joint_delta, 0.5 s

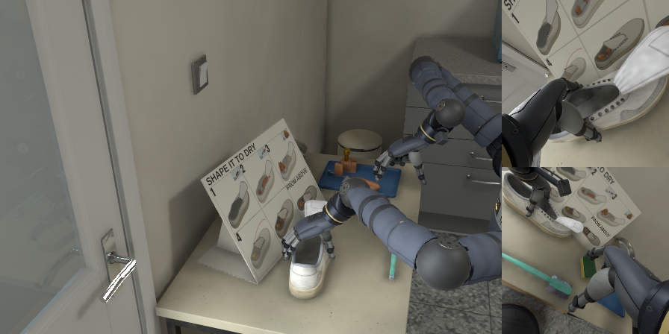R joints 124 32 -86 132 91 -97 104, 375 -70 166, 0 0 -100, 100 -9 0, 96, tips 15 -12 123, 24 105 124, 6 106 125, -10 40 66, -22 39 59. L joints 105 41 -101 103 67 -69 68, 595 145 55, 0 -1 -100, -100 1 0, 96, tips 15 8 124, 21 -106 124, 4 -101 125, -12 -102 122, -28 -101 104. Torso joints 502. Camera 485 1271 905, 19 -86 -47, -98 -20 -4

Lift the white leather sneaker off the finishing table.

Rt500500500i500500500m499500500r500500500l500500500 L500500500500501500500488t500493500i500500500m500508500r500511500l501507503
